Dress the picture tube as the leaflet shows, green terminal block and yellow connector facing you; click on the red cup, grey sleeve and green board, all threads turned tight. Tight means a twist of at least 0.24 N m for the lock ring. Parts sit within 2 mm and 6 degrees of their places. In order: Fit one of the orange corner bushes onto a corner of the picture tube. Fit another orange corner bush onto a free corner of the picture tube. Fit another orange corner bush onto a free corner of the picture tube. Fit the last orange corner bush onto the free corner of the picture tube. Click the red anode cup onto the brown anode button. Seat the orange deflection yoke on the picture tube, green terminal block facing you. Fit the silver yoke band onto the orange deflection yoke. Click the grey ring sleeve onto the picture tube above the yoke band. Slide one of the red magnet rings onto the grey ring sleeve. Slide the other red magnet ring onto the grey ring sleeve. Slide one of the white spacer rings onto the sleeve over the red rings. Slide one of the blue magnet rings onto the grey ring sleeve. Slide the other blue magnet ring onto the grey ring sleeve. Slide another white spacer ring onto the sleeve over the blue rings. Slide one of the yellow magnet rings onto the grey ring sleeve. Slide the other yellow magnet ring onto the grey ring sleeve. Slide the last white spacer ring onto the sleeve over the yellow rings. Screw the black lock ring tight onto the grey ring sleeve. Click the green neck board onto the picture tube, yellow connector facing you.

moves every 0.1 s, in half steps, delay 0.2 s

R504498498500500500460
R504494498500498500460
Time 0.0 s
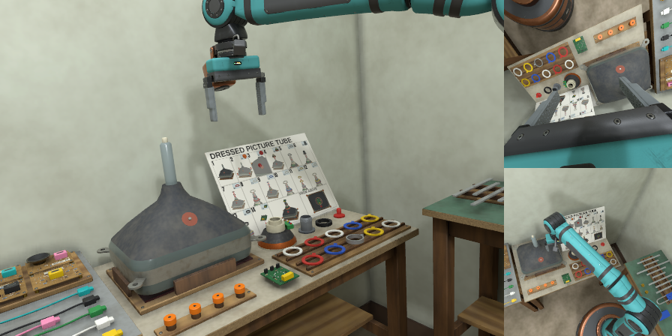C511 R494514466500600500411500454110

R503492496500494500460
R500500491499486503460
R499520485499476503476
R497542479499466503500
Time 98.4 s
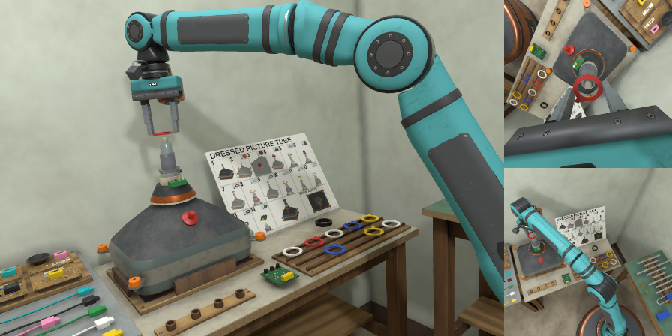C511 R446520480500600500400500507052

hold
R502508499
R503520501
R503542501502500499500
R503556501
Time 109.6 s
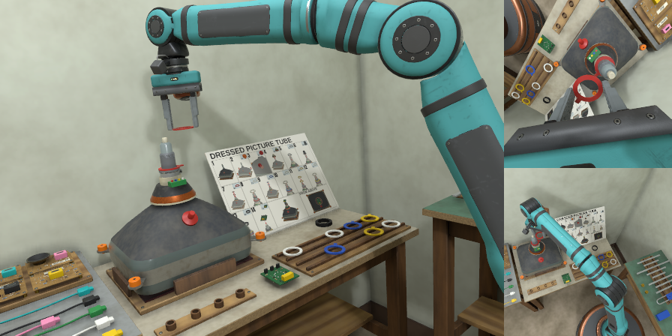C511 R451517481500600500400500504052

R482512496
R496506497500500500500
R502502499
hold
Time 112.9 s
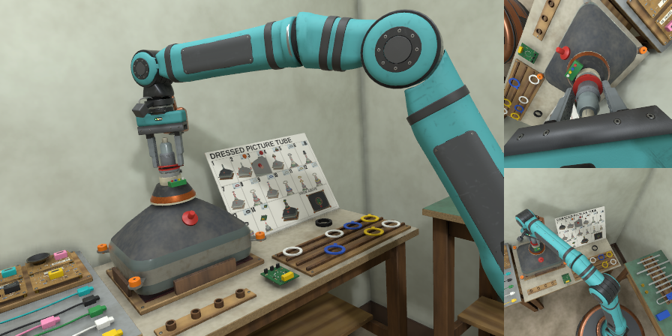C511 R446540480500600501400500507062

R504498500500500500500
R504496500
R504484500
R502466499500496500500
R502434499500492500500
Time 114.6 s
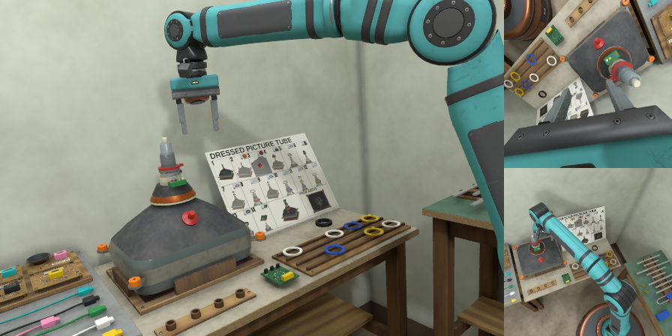C511 R473524481500600501402500479065

R591600500500480500500
R587606501500480500500
R580610500500482500500
R575614500500482500500
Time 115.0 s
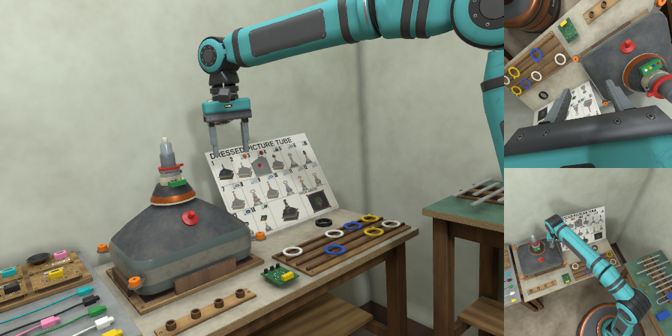C511 R489541482500600500405500468065

R571616500500482500500
R571616500500482500500
R568616499500482500500
R568618499500482500500
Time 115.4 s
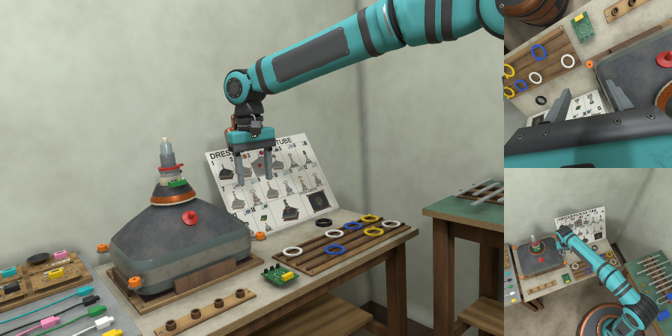C511 R503563482500600500410500457065

R564618500502482499500
R559618500502482499500
R550612500500484500500
R536594499500486500500
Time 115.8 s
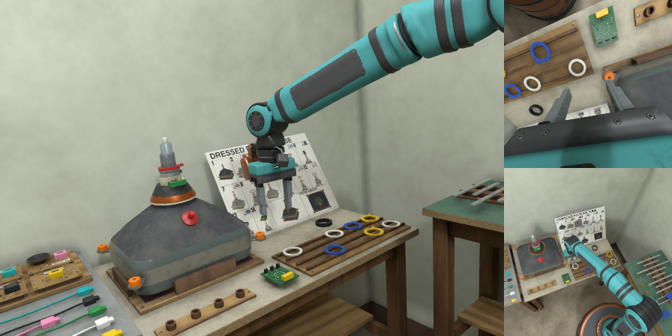C511 R512581482500600500414500449065

R522572499500490500500
R511544499
R504526500
hold
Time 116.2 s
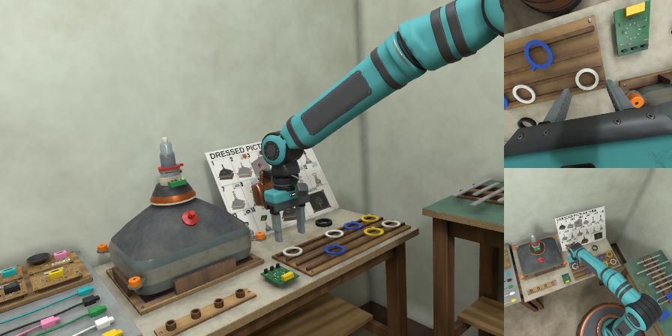C511 R518598482500600500419500442065

R502502499
hold
hold
R502508499
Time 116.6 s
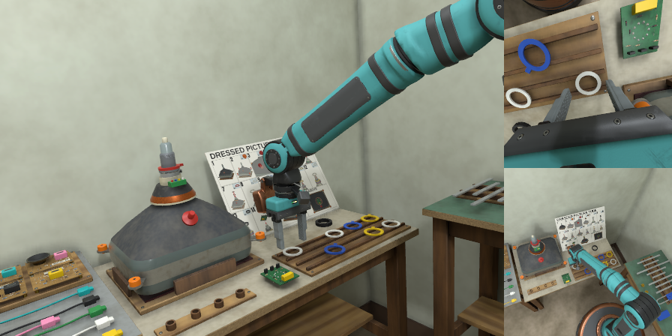C511 R518599482500600500419500442065

R502518499
R502526499
R502526499
R502518499501498502500
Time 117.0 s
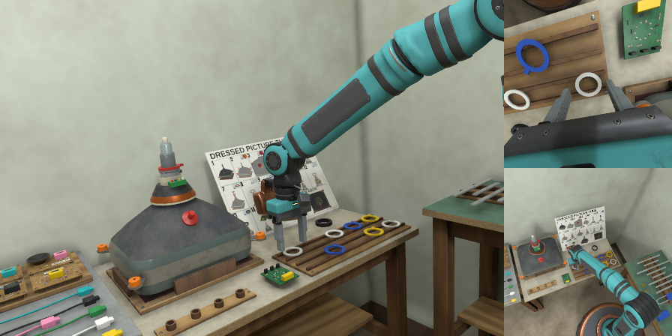C511 R518602482500600500419500442065

hold
hold
R502498499500500500477
hold
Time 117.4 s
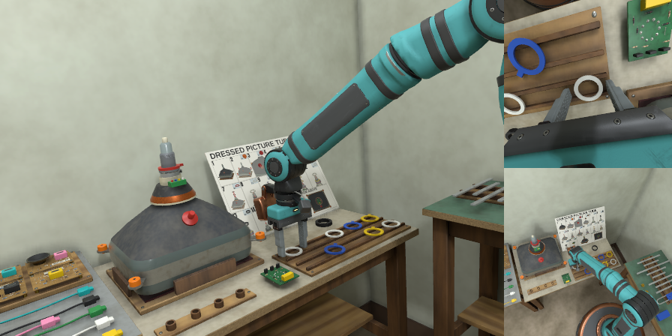C511 R518604482500600500419500441065

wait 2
R502496499
R502484499500502500500
R502468499500504500500
R497436499500508500500
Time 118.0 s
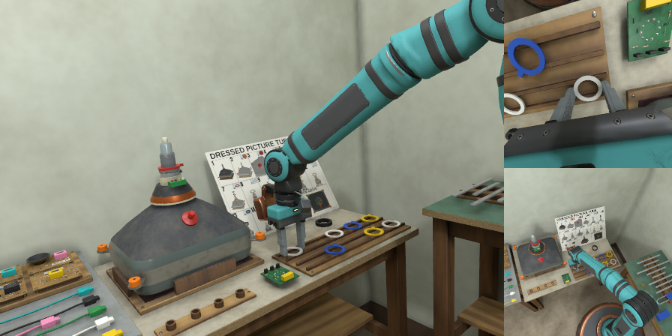C511 R518604482500600500419500441050

R490408499500514500500
R477384499500518500500
R463374499500522500500
R447376499500522500500
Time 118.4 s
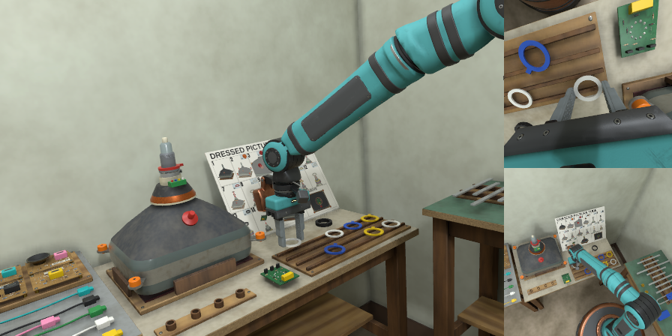C511 R517594482500600500416500446050

R435380497500524500500
R426384497500524500500
R421386497500524500500
R419388498500524500500
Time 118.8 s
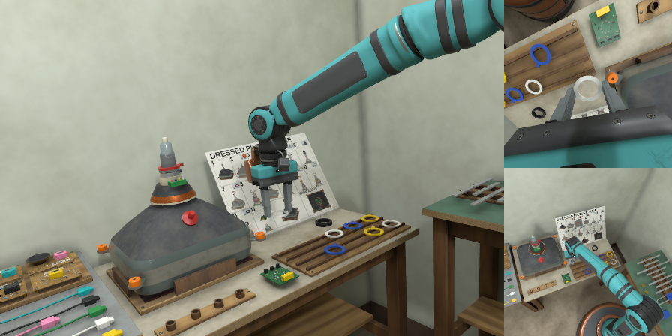C511 R507571482500600500409500459050

R417390498500524500500
R417390498499524503500
R417390498499524503500
R417390498498524501500
